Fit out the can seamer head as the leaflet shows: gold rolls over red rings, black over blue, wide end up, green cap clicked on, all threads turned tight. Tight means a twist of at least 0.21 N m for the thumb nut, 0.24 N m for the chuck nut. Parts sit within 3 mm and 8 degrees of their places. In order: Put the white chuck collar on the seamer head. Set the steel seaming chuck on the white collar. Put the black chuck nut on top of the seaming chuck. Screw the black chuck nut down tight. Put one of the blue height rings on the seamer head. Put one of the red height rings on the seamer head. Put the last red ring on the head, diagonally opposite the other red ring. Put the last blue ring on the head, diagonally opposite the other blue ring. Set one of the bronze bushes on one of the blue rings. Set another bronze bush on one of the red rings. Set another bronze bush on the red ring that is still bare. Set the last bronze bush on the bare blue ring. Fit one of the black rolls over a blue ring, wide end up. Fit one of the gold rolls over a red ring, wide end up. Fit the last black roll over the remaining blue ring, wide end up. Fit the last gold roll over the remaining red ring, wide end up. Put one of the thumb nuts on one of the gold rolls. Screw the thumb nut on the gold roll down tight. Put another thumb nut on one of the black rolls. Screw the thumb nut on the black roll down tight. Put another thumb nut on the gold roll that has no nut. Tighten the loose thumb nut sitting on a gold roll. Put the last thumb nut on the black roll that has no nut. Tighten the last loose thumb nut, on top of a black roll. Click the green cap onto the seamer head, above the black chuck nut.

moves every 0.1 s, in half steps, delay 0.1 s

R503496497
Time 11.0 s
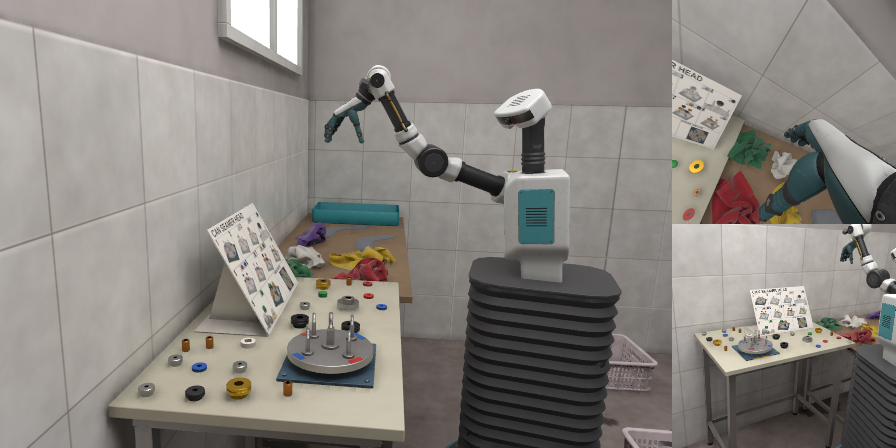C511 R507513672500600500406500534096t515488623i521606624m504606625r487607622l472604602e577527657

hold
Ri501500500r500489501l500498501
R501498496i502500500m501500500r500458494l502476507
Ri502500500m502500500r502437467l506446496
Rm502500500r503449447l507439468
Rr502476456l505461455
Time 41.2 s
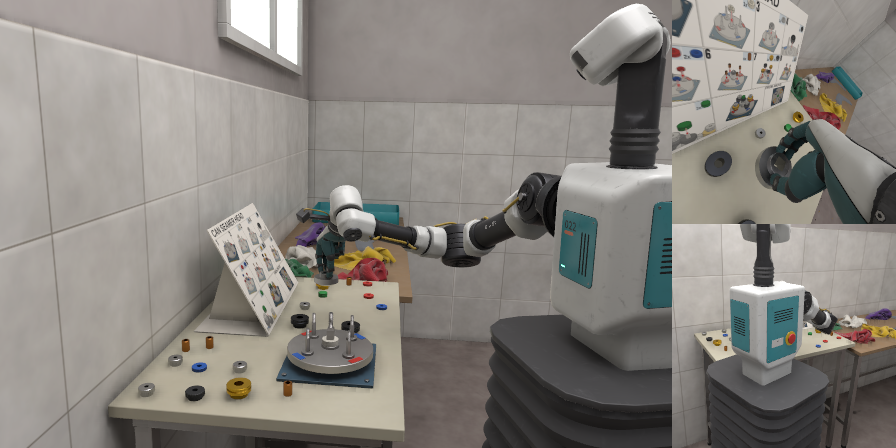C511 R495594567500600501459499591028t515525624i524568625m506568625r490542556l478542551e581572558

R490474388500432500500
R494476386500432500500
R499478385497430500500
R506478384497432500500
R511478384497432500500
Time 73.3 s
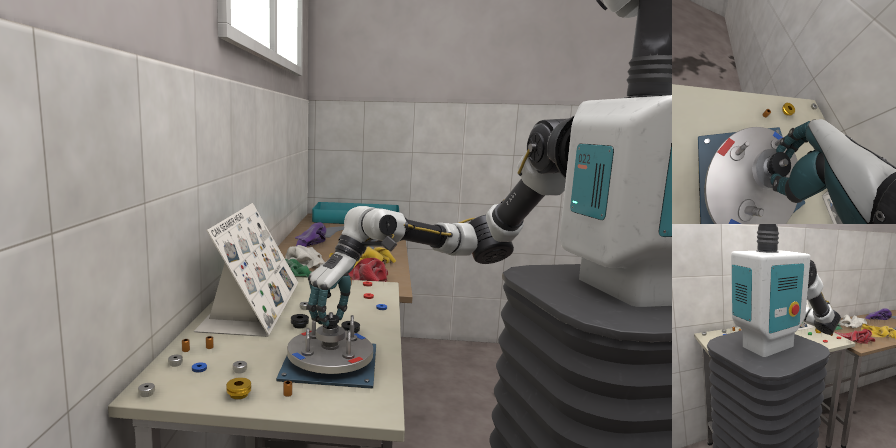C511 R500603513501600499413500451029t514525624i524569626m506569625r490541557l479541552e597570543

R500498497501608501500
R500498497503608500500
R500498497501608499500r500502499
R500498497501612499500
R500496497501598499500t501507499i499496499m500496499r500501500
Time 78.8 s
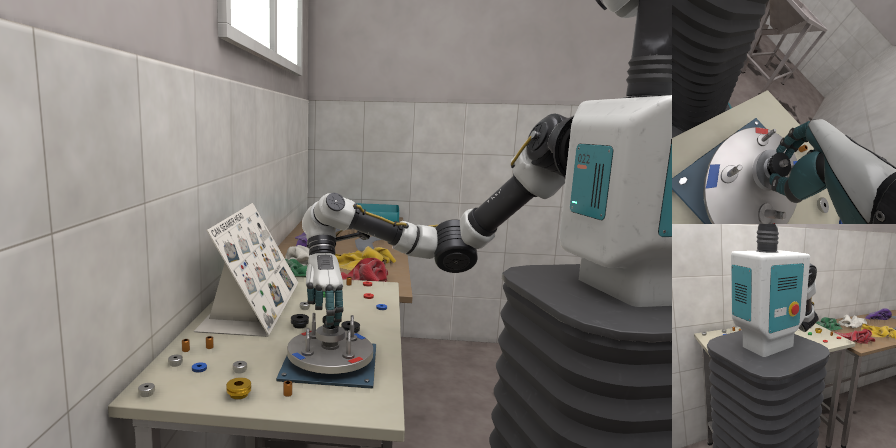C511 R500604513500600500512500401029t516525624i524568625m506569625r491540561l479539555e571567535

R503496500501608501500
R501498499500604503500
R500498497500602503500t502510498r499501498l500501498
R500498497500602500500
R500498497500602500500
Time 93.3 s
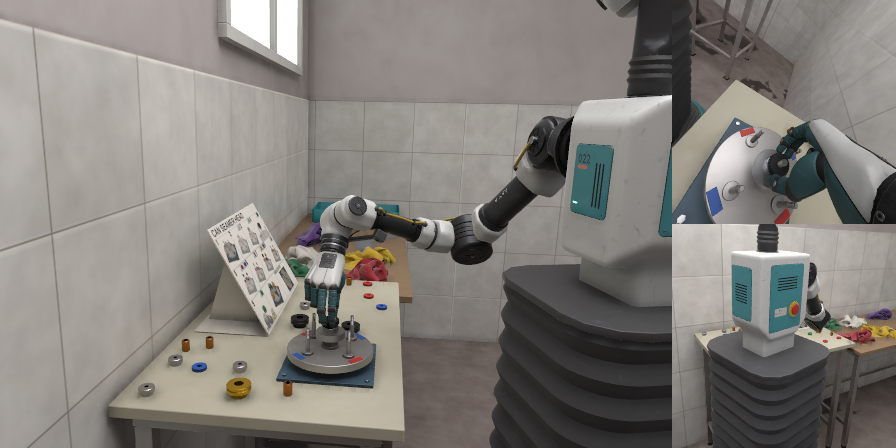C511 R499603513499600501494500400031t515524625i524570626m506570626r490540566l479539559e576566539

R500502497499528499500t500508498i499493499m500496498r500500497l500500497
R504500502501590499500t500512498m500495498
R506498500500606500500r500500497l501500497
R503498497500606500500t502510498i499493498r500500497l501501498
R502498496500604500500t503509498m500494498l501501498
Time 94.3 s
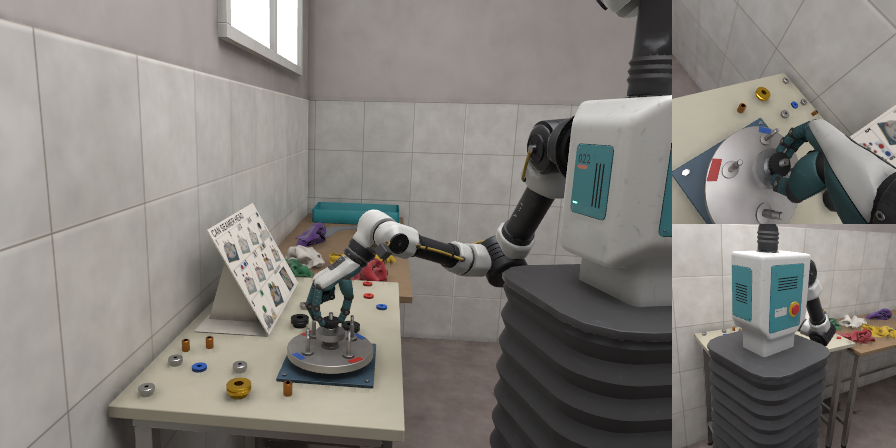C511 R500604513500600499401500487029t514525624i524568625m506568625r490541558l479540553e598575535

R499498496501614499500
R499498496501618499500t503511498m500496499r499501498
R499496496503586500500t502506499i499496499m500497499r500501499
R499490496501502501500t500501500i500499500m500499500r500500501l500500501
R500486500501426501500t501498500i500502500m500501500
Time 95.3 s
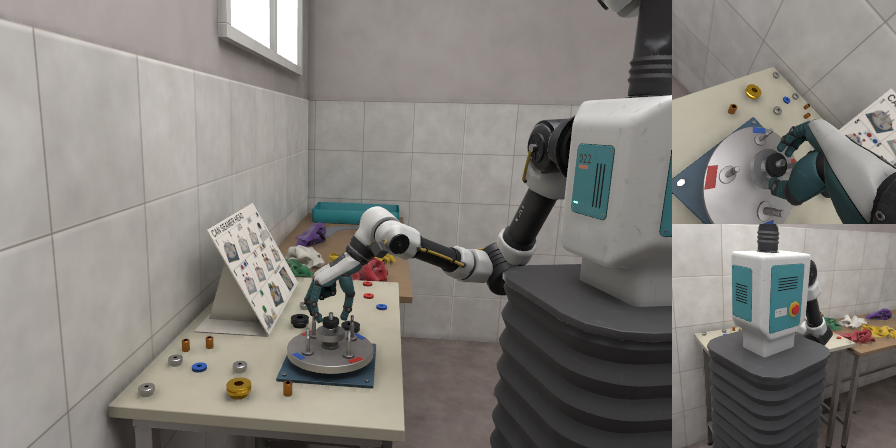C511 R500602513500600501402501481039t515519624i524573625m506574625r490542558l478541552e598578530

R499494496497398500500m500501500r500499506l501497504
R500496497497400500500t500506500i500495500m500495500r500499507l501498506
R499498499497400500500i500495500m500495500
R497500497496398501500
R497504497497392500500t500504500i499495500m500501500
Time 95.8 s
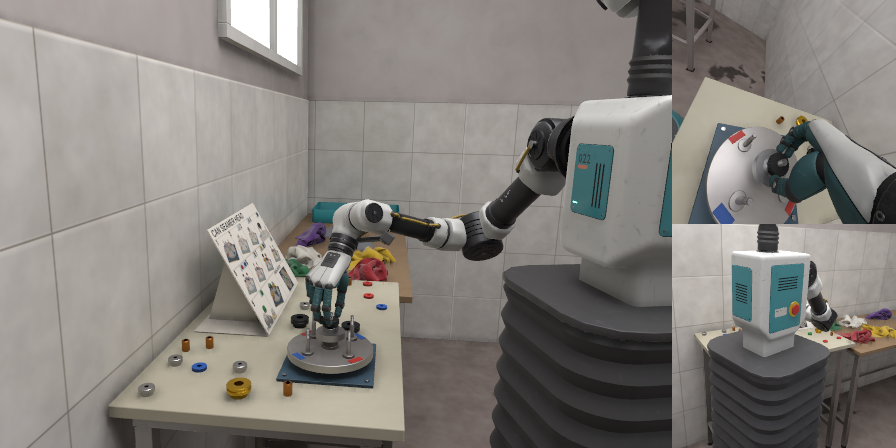C511 R500603513501600501453501411032t515523624i524571625m506571625r491540566l479539559e588564547

R499506499499390501500t500499500
R500504497499422501500t500502500i499499500m500498500
R500500497500466500500t500507498i500498499m500495499r500500498l500501498
R501498499501492499500t500513497i500496498m500493498r500500497l500500497
Rt500511498i500496499m500496499l501500497
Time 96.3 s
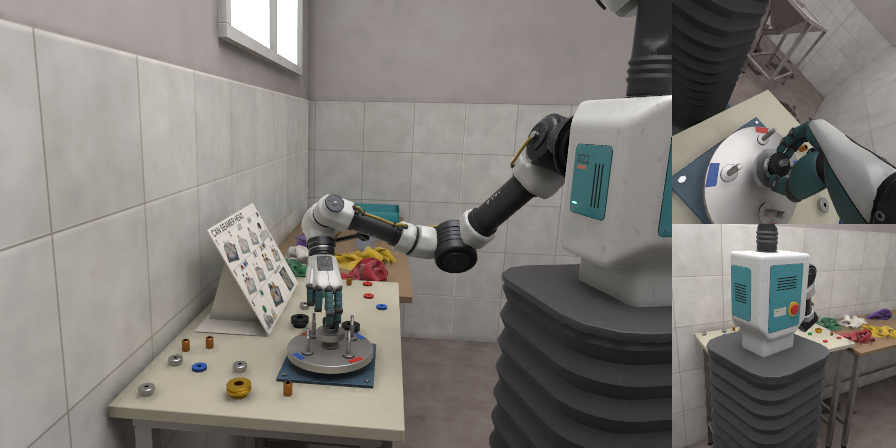C511 R499604513500600500514500401030t516524624i524570625m506569625r490541565l479539559e571567534

R503496497r500500497l501500497
R503496497500522500500r499500497
R503498497501568499500l500500498
R501498499501600499500r500500497l500500498
R503496497500606500500i499496499m500496498l500500498
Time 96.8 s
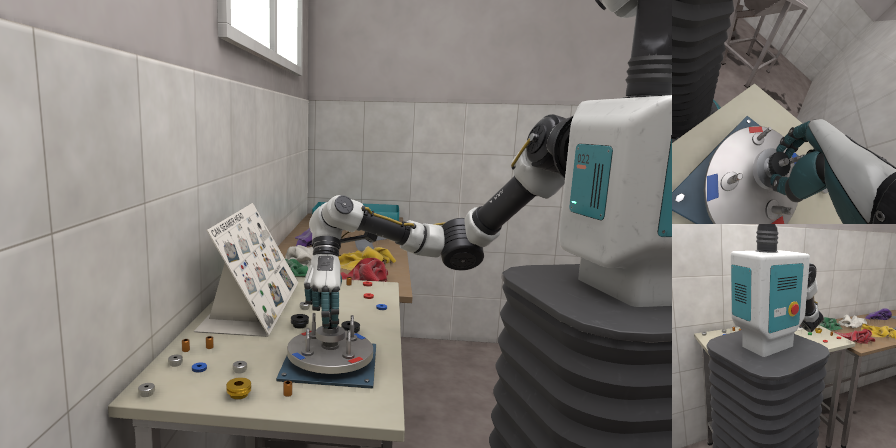C511 R499604513501600501485501401029t514525624i524569625m506569625r490540561l479539555e575567538

R502498496500604503500m500495498r500501497l500501498
R500498497500602503500t504509498l500501498
R499498496501600501500r500501498
R499498496500602500500
R500498494500604500500t508510498m499495499r500501499l500501499
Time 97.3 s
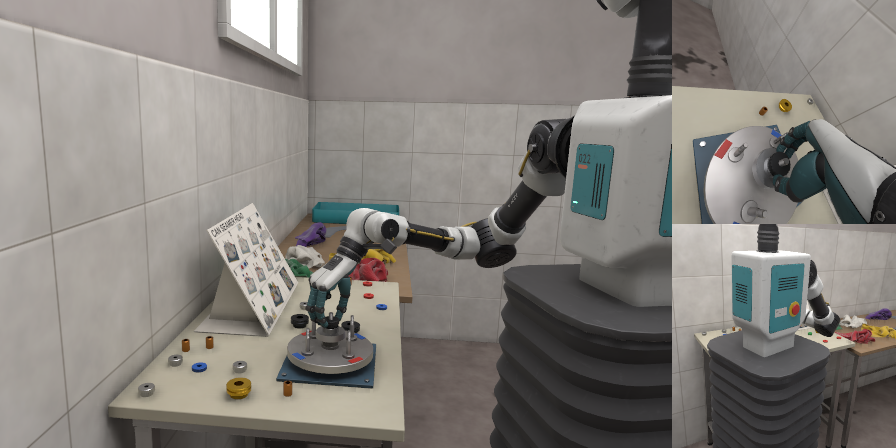C511 R499604513501600500414500449028t510525624i524569625m507569624r490541557l479540552e595567545

R500498494501608501500
R500498494503610500500
R499498493501612499500t508511498m500497499r499501499
R497498494501616499500
R497498494501600499500t505508498i499496499m500499499
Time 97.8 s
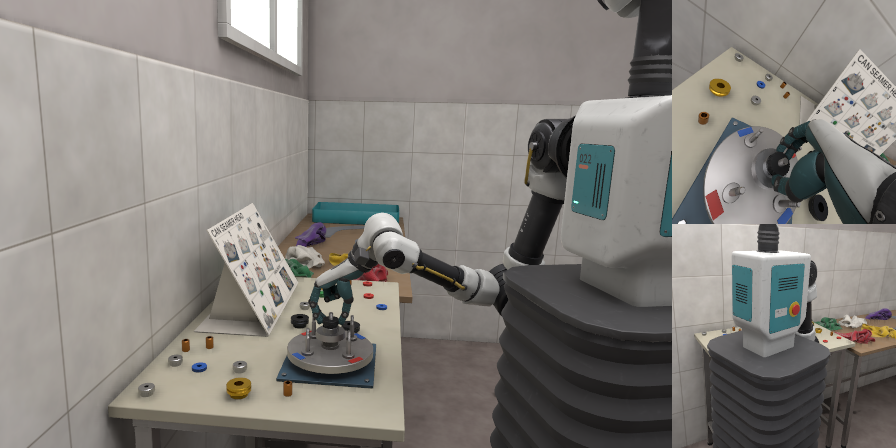C511 R500604513499600499409500540029t513525624i524569625m506568625r490542556l478541551e597586512

R497492494501526499500t501502500i500499500m500499500r501500500
R497488497503448497500t498499500i500502500m500501500
R500486500501406499500t497497500i500504500m500502500
R503488500500396500500t498495499i500507500m500504499r500499501l500500501
R501492499500394500500t500496499i500504500m500505500r499499502
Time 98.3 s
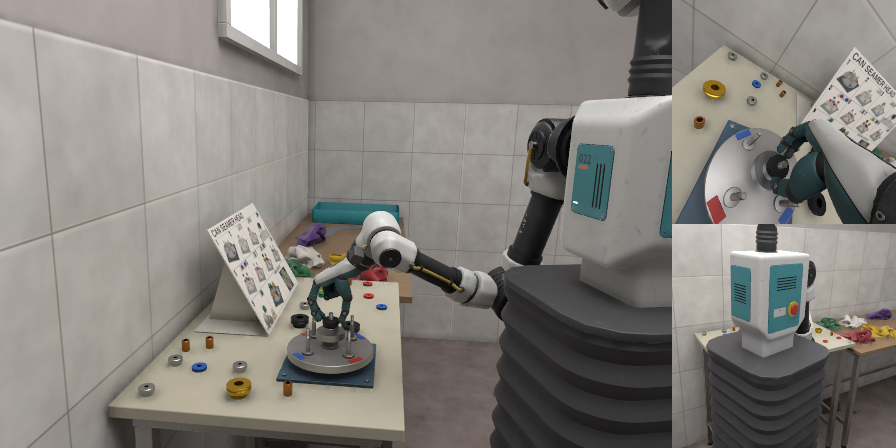C511 R499602513500600500404500528035t512521624i524572625m506571625r491542556l478541551e595587509

R502496496500394500500t504506500i500496500m500496500r499498510l501498509
R500500494499396499500t503505501i500490501m500497501l501498508
R502504496499396499500i500496501m500496501
R500508497497398500500t501501500i500495500m500496500
R500508500497412500500t500504499i499498499m500499499
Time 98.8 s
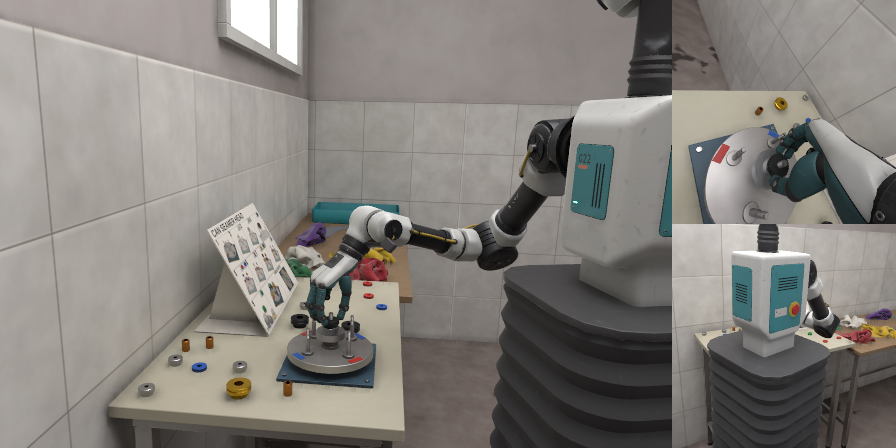C511 R500603513500600501425501434031t515523625i524569626m506569626r490540566l479539560e593566546

R499504499497476500500t500509498i499495499m500498499r500500498l500500499
R501502499500546500500t500513497i499494498m500497498r500500497l500500497
R503500497500590500500m500496499l501500497
R500498497500602500500t503512497i499493498r500500497
R497498497500606500500t506511498m500495499r500500497l501501498
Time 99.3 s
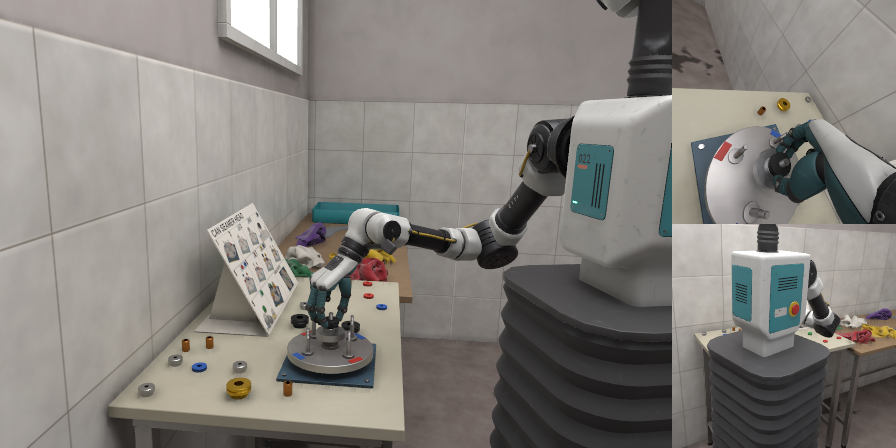C511 R500604513500600500412500453028t510525624i524568625m506570625r490540564l479539557e595568545

R499498496501606501500t510511499l500500498
R499498499503608500500r500500497l500500498
R499498496501608499500t509511498l500500498
R499500496501606499500t511512498r500501497l500501498
R499498493501600499500t510509498i498494499m500498499r500500498
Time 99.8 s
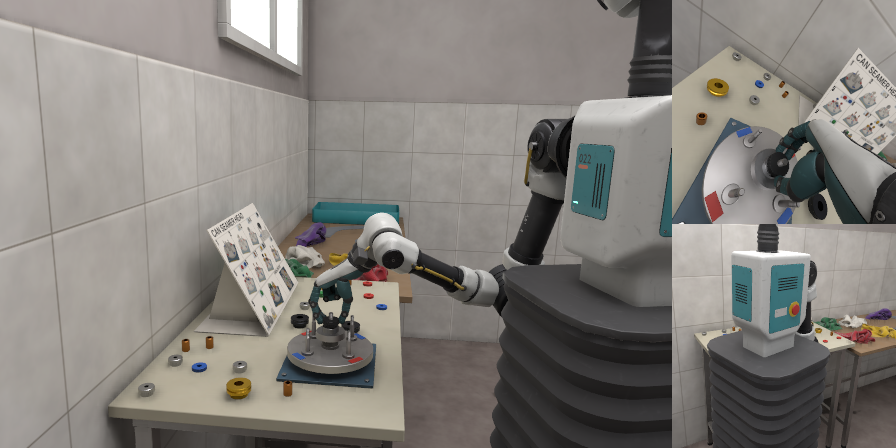C511 R500604513499600499413500549028t511525624i524568625m506567625r490540559l479540553e595588504

R499494493501538499500t502504500i500498500m500499500r500500501l501500500
R497488494501464499500t498500500i500501500m500501500l500499501
R499486499501418499500t496498500i501503500m500502500
R500486500500408500500t496496499i500505499m500504499
R501490499500406500500t501494499i500506500m500506500r500500502l500500502
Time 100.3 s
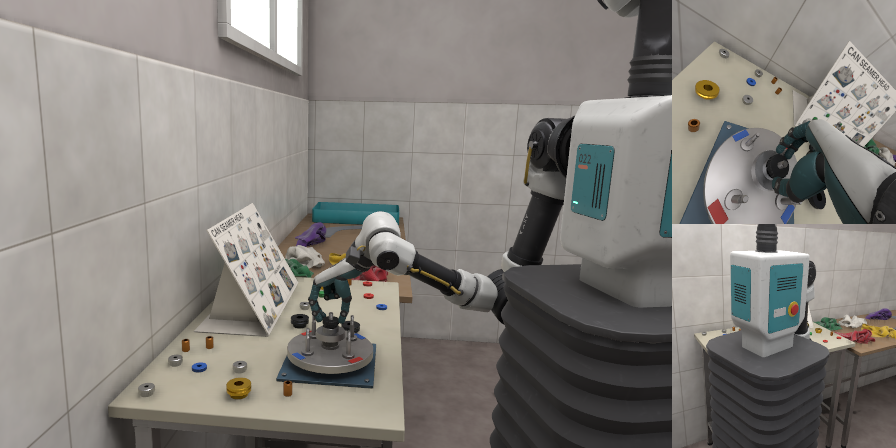C511 R499602513500600500404500528034t509521624i525571625m506571625r490540560l478540554e596586513

R503494497500404500500t506506500i499495500m500496501r500500506l501500506
R502500496497404500500t506507501i499496501m500497501
R502504496497404500500t504506500i499495500m500495500
R502508496497404500500m500499500l500500501
R500510497497410500500t499505499i499496499m500497499r500500499l500500499
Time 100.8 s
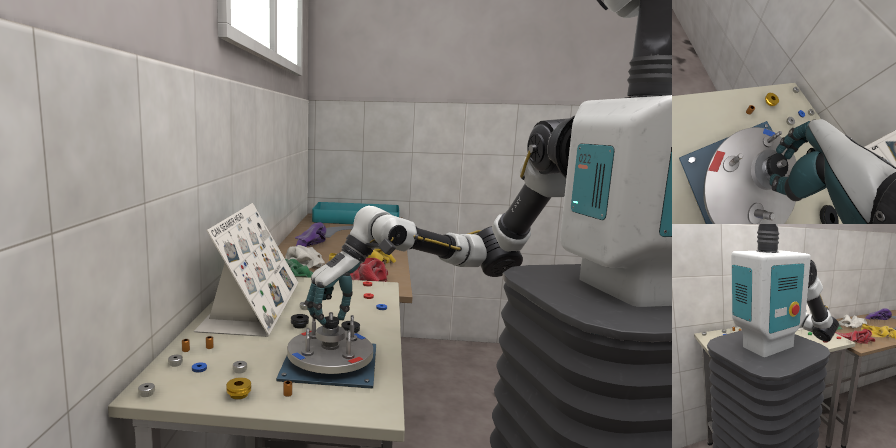C511 R500603513500600500415500447031t516524625i524569626m506570626r490540566l479539560e596568545

R499506499499440501500t499510498i499495499m500494498r500500497l500500497
R499500499499474501500t499513497i499494499m500494498
Rr500500497l501500497
Rt498513497i500494499r500500497l501501498
Rt498512497l501501498
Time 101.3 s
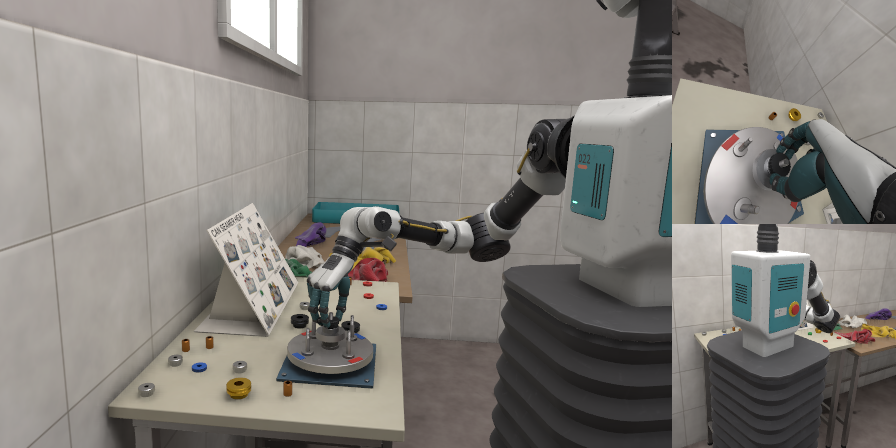C511 R500604513500600499432499427028t516525624i524568626m506568625r490540561l479540556e592564548

Rr500500497l500500498
hold
R499502499501498499500t497512497r500501497l500500498
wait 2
R499502499500538500500r500501498l500501498
R500502497500578500500
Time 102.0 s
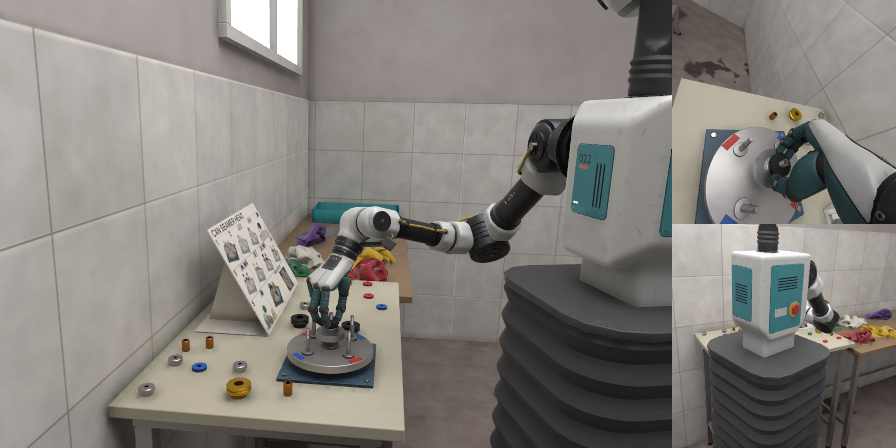C511 R499604513500600500431500428028t515525624i524568626m506568625r490541558l479540553e593565547

R500502497500598500500
R499500499501594499500t502512498r499501499l500501499
R499500499501564499500t506511498m500493498
Rt509511498r499501500
hold
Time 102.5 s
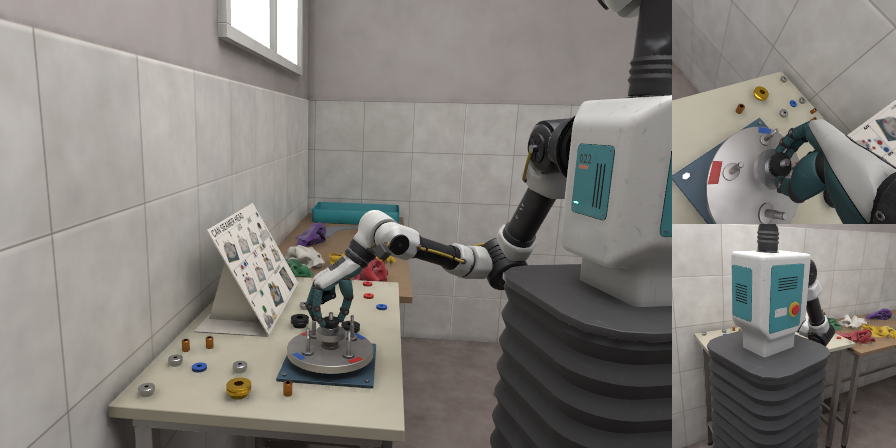C511 R500604512500600499401500485028t507526623i525567626m506569625r490542556l478542551e599577533

Rt510511498r500501500
hold
hold
hold
R499498499500516500500
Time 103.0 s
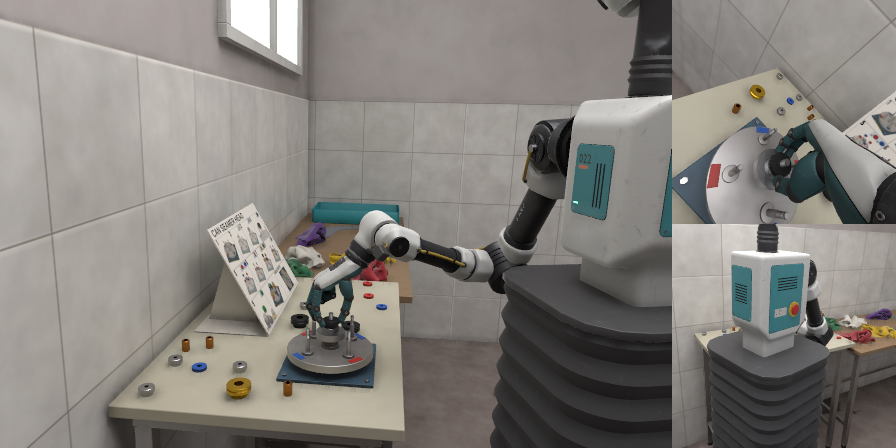C511 R500604513500600500401500487028t510525624i525567626m507569625r490543556l478542551e599578531

R499498499500526500500t509512498
R500498497501522501500
Ri498493498
hold
R499498496
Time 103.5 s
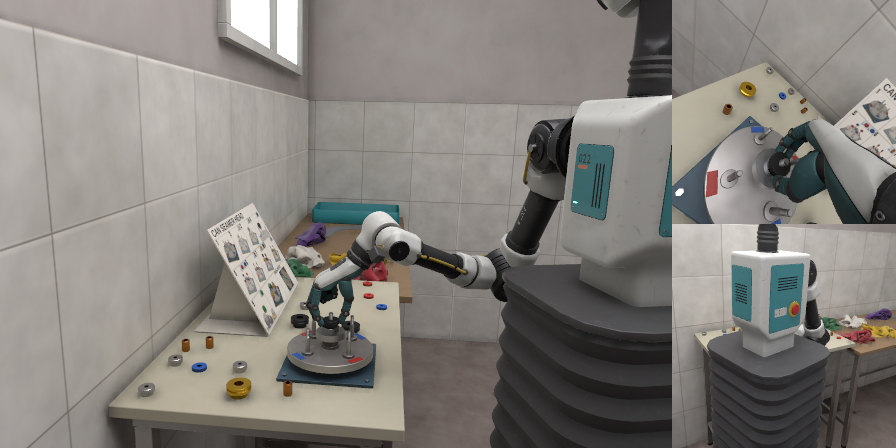C511 R500604513500600500400500499028t511525624i525568626m507568625r490543556l478542551e599581526

Rt510512497
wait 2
Rt511520495i498490497m499491497r500500501l500500501
Rt511531489i497484495m499486495
R500498494500518500500t512535487i497482494m499484494
R500496497500548500500i497482494r500500499
R500496497500572500500
R500496494500580500500t513532488m500486495
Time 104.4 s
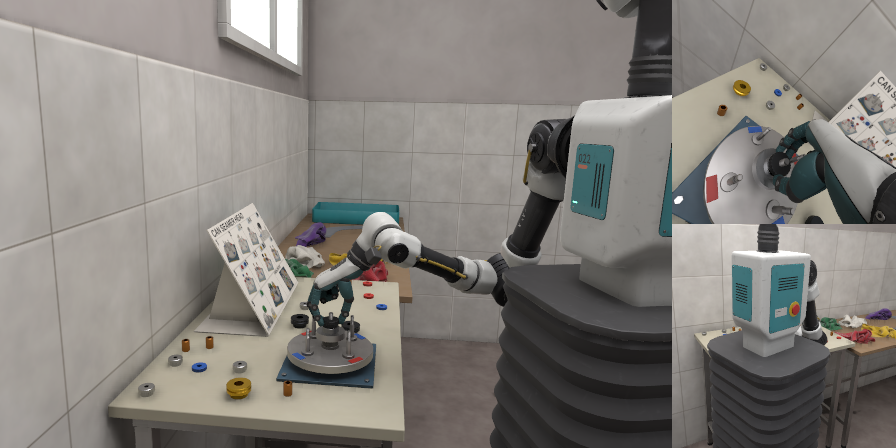C511 R500604513500600500401500512026t511526624i525567625m506567625r490543557l478542551e598584520

R499496493500582500500t515529490i497485495m500489496l501500499
R499498496500582500500t517525492i497486496m500490496
R499496496501566499500t519522494i497488497m499491497
R499496496501536499500t519518495i497489497m499492497
Rt510508499i499494499m500497499
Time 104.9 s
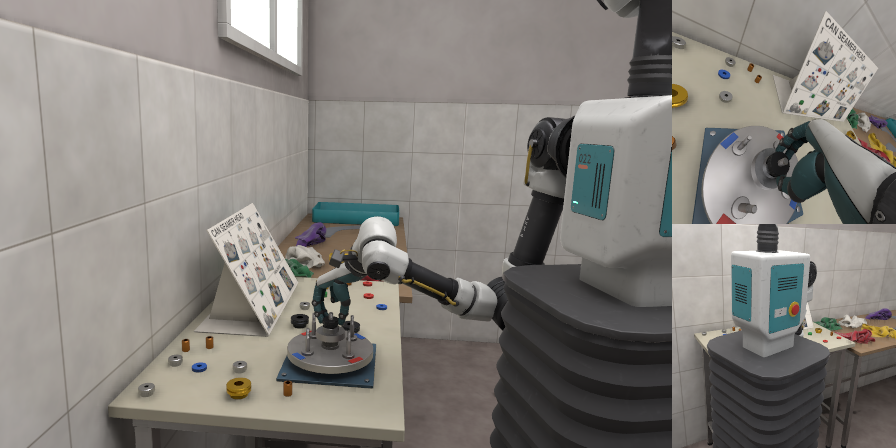C511 R500604514500600500431500572023t506529623i525568626m506565625r490543556l478542551e590588495

R495496491t499499500i500499500m501502501
Rt499496500i500501500m501505501
Rt500495500i500503499m501506500
Rt504492500i500506499m500507499r500499502l500499501
Rt507494501i499506500m500506500r500497503l500499503
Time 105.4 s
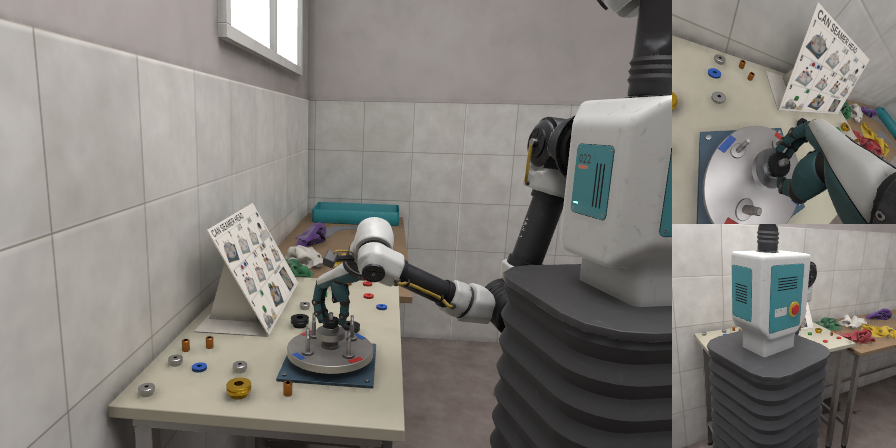C511 R499604512500600500432500574031t505524623i525570625m507571625r490543556l478542551e589588493

Rt508497501i499502500m500504500r500498506l501498506
Rm500500501r500499504l500499504
R500498500500476500500t504501500m500498500
R500498500500432500500t502501500r500500502l500500502
R503496500500398500500
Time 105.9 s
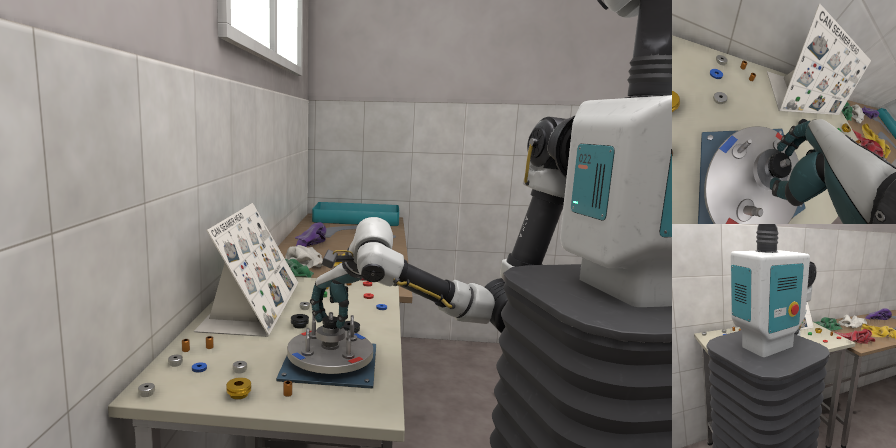C511 R499605513500600500425500566039t514520624i524574625m506574625r490540561l478540556e592588499

R504496499499388501500r500500502
R503496497499406501500t500504500i500491500m500495500r500500503l501499503
R502496496499446501500r500500503
R500494494499480501500i499496500m500495500
Rt500503501i499501500m500495500
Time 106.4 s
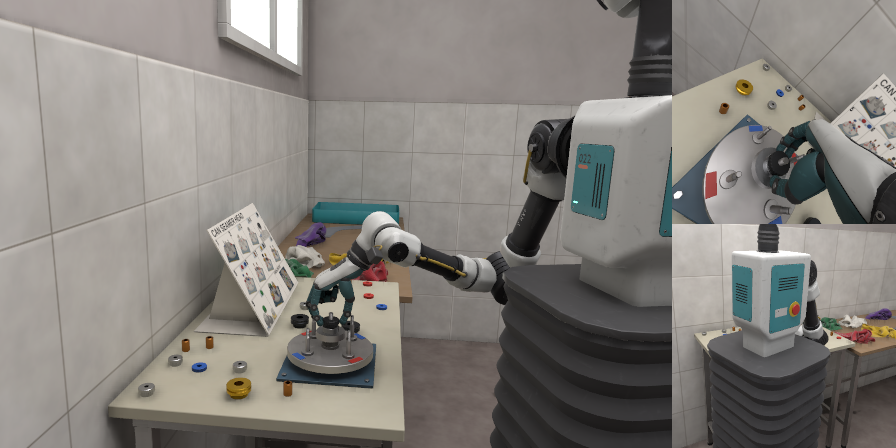C511 R500604513500600500400500500031t515523624i525570626m506569625r490540566l479539560e599581526

Rt501511498i499492498m500495498r500500499l500500499
Rt503527492i498484496m499488495r500500497l500500497
Rt505539483i497477493m499481491
Rt505536484i497479493m499482492r500500497l501500497
R499496496500512500500t504532488i497480494m500483493r500500497l501501497
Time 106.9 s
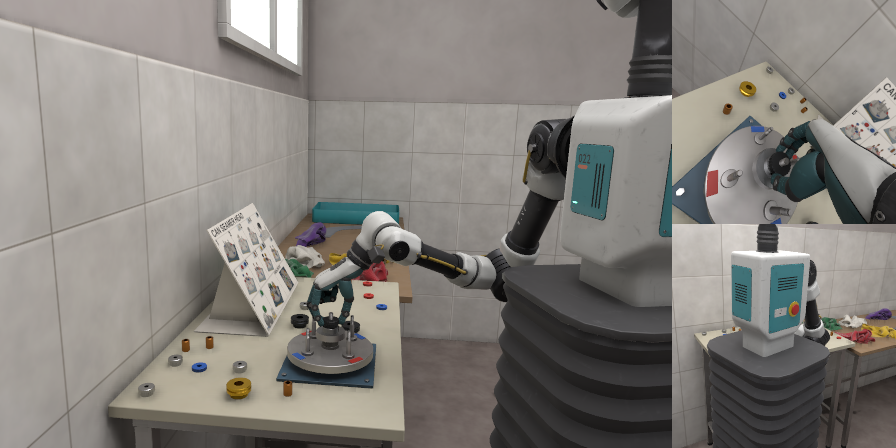C511 R500604513500600500400500499027t514526624i524569625m506568625r490540564l479539558e599581526

R499496496500540500500t503524492i498484495m500487495
R497498497500566500500m500486495r500500497l500500498
R499498499500578500500t506525492i498485496m500487495r500500497l500500498
R501496499501580499500t510525492i497487496l500500498
R501496499501580499500t514522494i497490498m499488496r500501498l500501498
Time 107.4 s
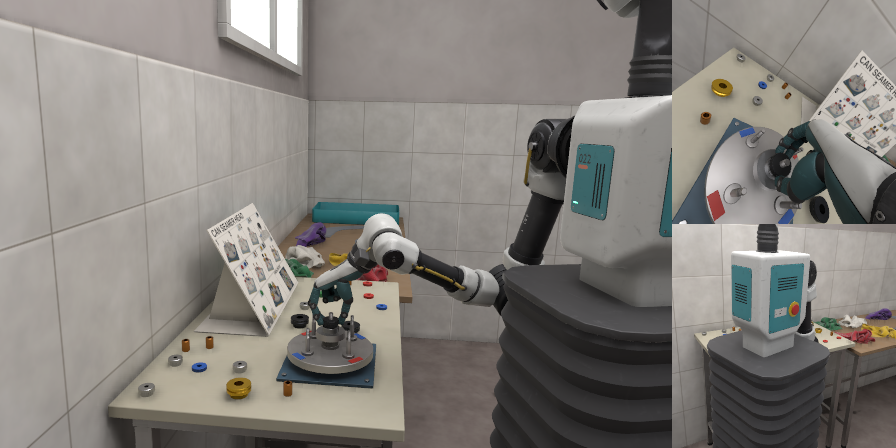C511 R499604513499600499410500543025t506526623i525566625m507568625r490540559l479540554e595588504

R500496497501570499500t516519495
R500496494501542499500t519518496m499491497r500501499l500501499
Rt519515497i498490497m499494498r499501499l500501499
Rt518513497i498491497m500496498
Rt517510498m500497499r499501499l500501499
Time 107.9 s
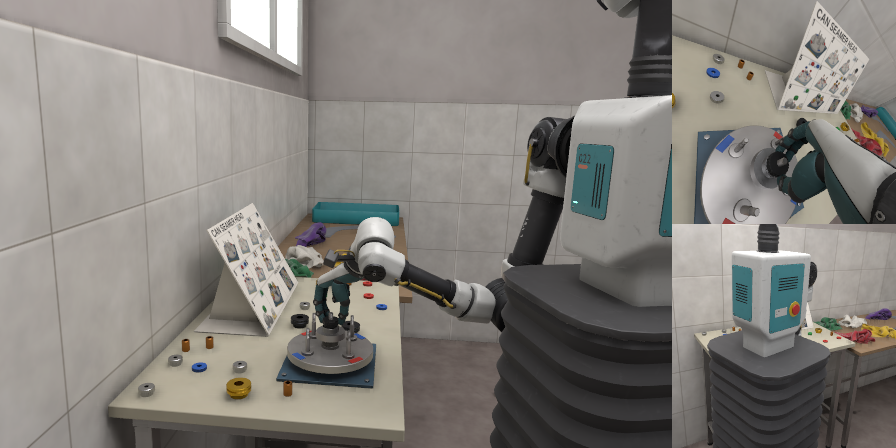C511 R500604514500600500432500574022t505529623i525567626m506564624r490541557l478541552e590588494

Rt516509499r500501499
R495496491t517511498i497488497m500496499r500502499
Rt513511498i498489498
Rt507505499i499496499m500498499r499500500
Rt500499500i500501500m500501500r500499500
Rt501497500i500503500m500503500
Rt501495500i500505500m500504500
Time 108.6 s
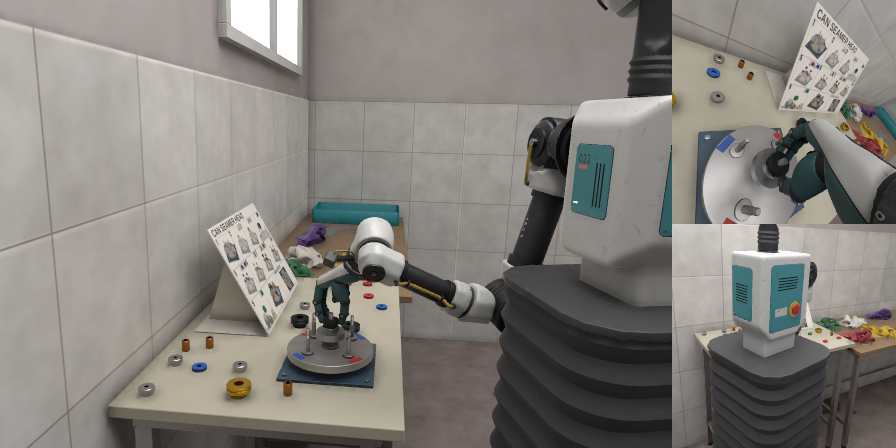C511 R500604513500600500433500574026t504527623i525569626m505566625r490542556l478542551e590588494

Rt505491501i500508500m501508500r500499504l500500502
R499498499500500500500t508492502i499505500m501508500l500499504
Rt508495501r500499507l501498506
Ri499499499m500502500r500499505l501499503
R501490499t503501500m500499500r500500503l500500502
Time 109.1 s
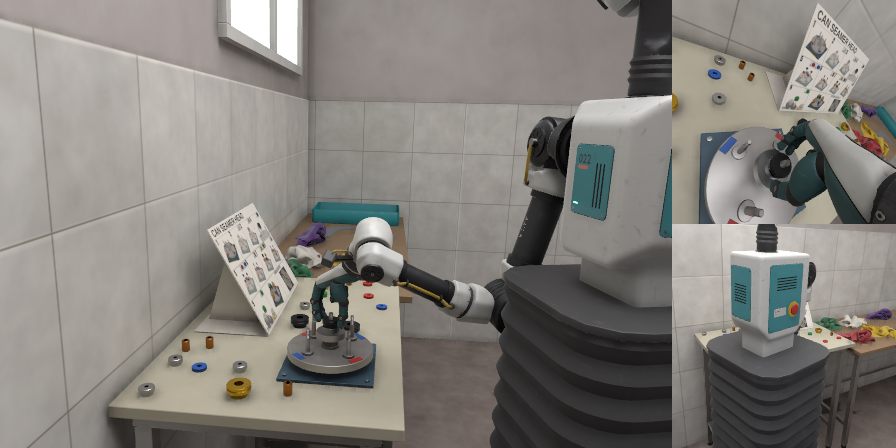C511 R499604513500600500433500574044t513518624i524576626m506577625r490541562l478540556e589588493

R501480499r500500502l500500502
R500472497r500500502
R500474497
R500482497r500500502l500500501
Rr500500501
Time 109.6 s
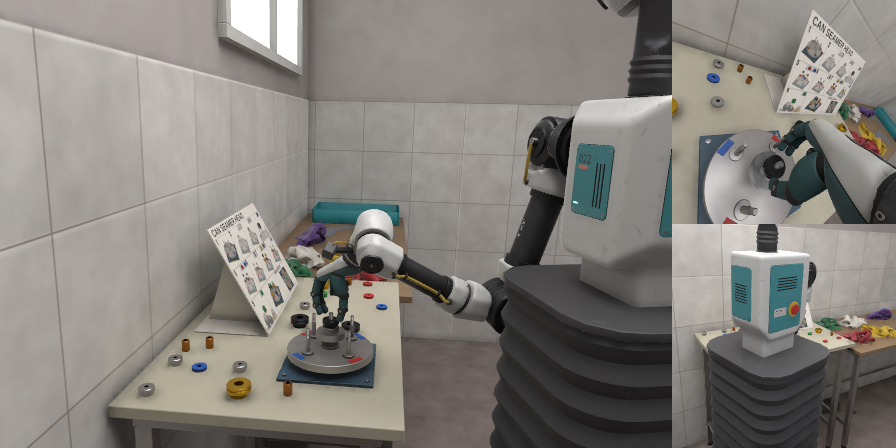C511 R499600513500600500433500574042t515519624i523575625m506576625r490540565l478540558e588588494

R501496499
Rl501499501
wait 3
R500496497
hold
hold
R501496499
hold
hold
Rt500499500i500501500
Rt500494501i499507502m499492497
Rt500484502i496518502m499476482
Rt500475500i495525500m499472466
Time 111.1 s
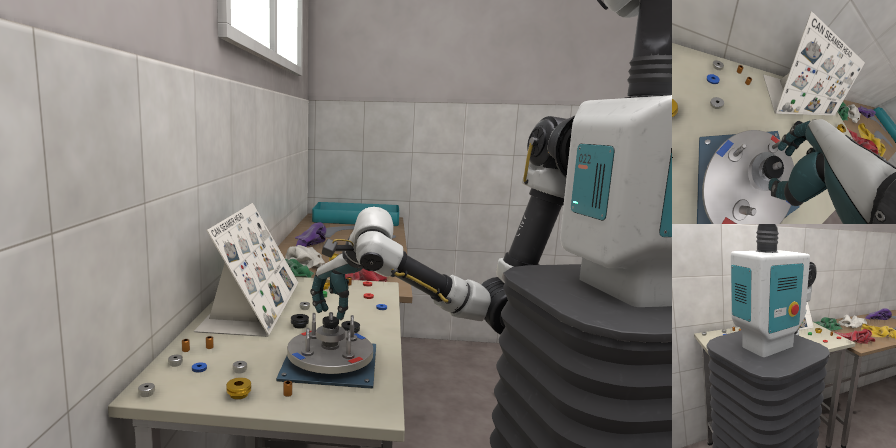C511 R499599513500600500433500574045t515515625i523580626m506571623r490540566l479539559e587588494

Rt501476498i494522497m500480459
Ri495512497
Rm501497484
Rm501498493
hold
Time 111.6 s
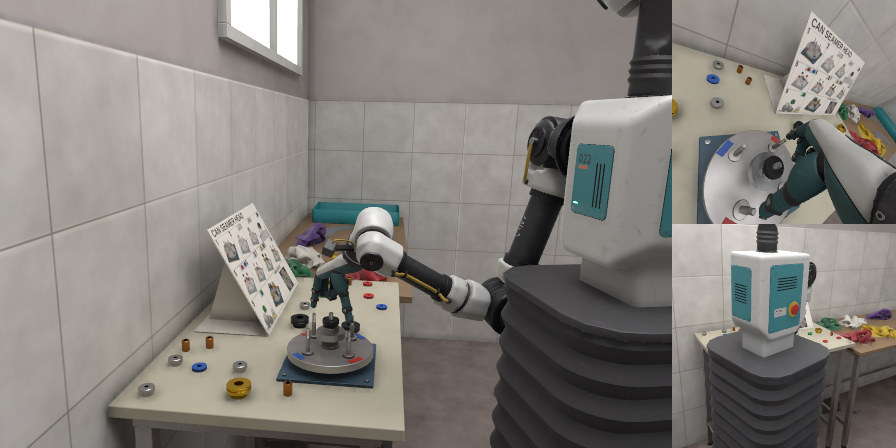C511 R499599513500600500433500574071t515489623i516605624m506545579r490540566l479539559e587588494

Rt500499500
hold
hold
R501492501t500509501i500486501
R501486510500502500500t500514502i500484500
R500480533500508500500t500515501i500486496
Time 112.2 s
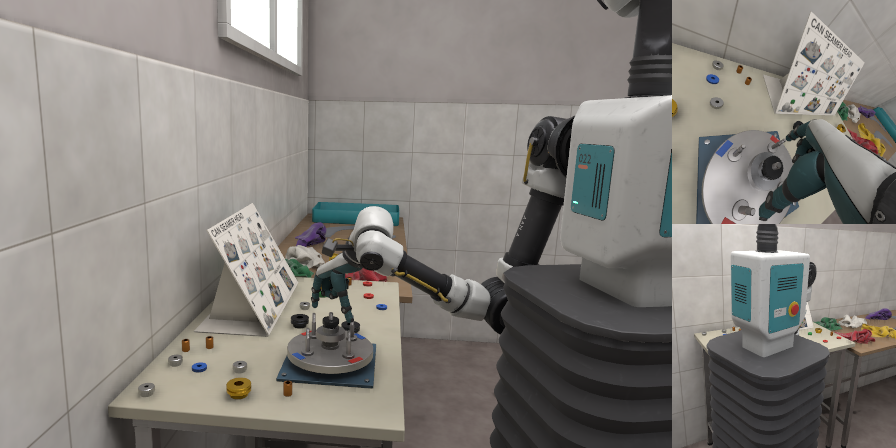C511 R500598514500600500433500574059t515494624i515593625m506543575r490540566l479539559e587588495

R498482561500514500500i500487484
R498488588499522501500i501488484
R500494605498528504500t500500497i501491488
R506500614498532504500t500505493i500497496
R508502614498534504500t501511484i500499499
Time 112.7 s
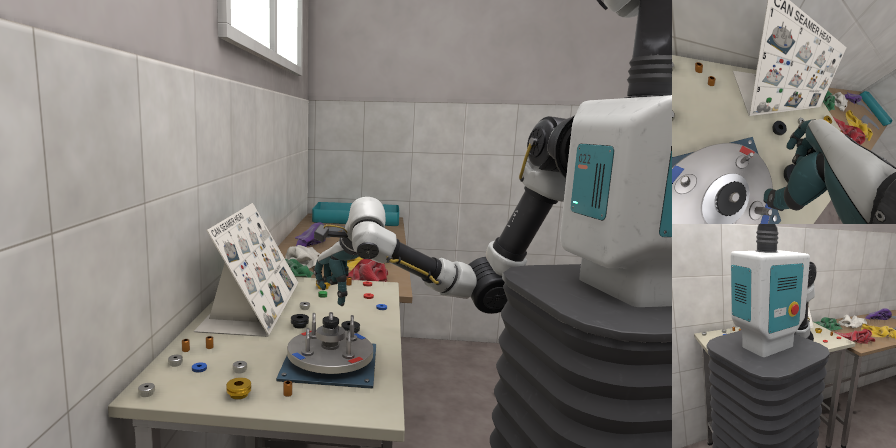C511 R499597536498600499449500586039t516506623i516576608m506543575r490540566l479539559e587581521

R511506611497536506500t500511484
R516508610498540507500t500508493i500498500
R523510609498542507500t499506504i501491498m500500497r500500498l500500498
R529510609500544508500t500501498i500501500m500500499r500499500l500500501
R536512605501546507500t500504496i500497499m500500499r500500499l500500499
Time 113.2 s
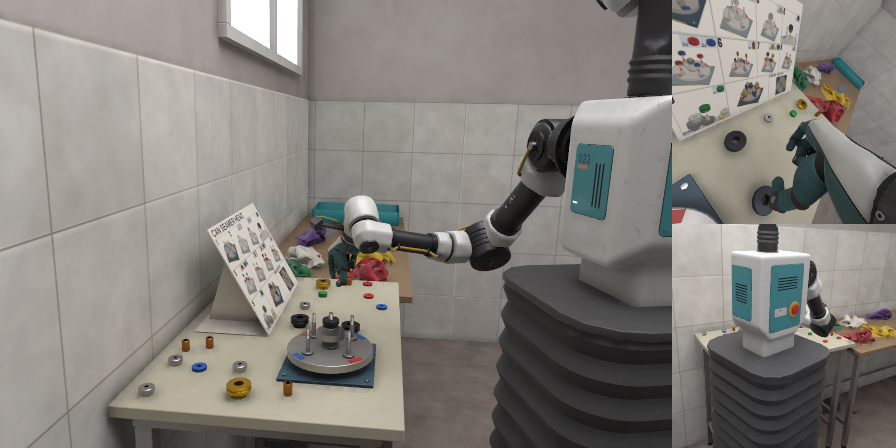C511 R503599562492600498478500598023t516519612i517571607m506543573r490540565l479539559e591568543

R544516603501550507500t500499494i499505501m500500501r500500501l500500501
R553518598501552507500t500498498m500500501
R563520591501554507500
R575524577503554506500
R585528564501552504500
